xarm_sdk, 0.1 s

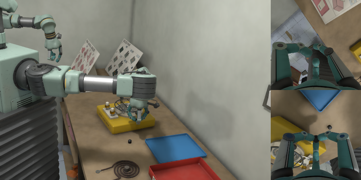R 432 -421 89, 0 0 -100, -91 42 0, 11, tips 0 -13 131, 12 7 132, -12 7 132. L 536 216 238, 26 0 -97, 68 -71 18, 10, tips 0 -1 147, 16 -9 108, -17 -9 108. Base. Camera -585 -945 756, 81 44 -40, 50 -86 8
right.set_servo_cartesian([432.3, -421.2, 89.1, 180.0, -0.2, -115.0])
right.set_gripper_position(67)
right.move_thumb(0.0, -13.1, 131.1)
right.move_index(12.4, 6.8, 131.7)
right.move_middle(-11.6, 6.8, 131.8)
left.set_servo_cartesian([536.4, 215.7, 238.4, 169.3, -10.4, 46.1])
left.set_gripper_position(58)
left.move_thumb(0.0, -0.5, 146.7)
left.move_index(16.3, -9.5, 108.5)
left.move_middle(-16.8, -9.4, 107.9)
base.move(0.0, 0.0, 0.0)

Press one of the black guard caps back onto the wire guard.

right.set_servo_cartesian([476.0, -396.1, 116.5, 180.0, -0.2, -115.0])
right.set_gripper_position(0)
right.move_thumb(0.0, 3.2, 118.9)
right.move_index(-10.4, -6.1, 110.2)
right.move_middle(11.0, -6.2, 110.4)
left.set_servo_cartesian([535.9, 215.7, 238.6, 169.3, -10.3, 46.1])
left.move_thumb(0.0, -0.6, 146.5)
left.move_index(16.2, -9.5, 108.8)
left.move_middle(-16.9, -9.4, 107.8)
base.move(-0.1, 0.0, 0.0)
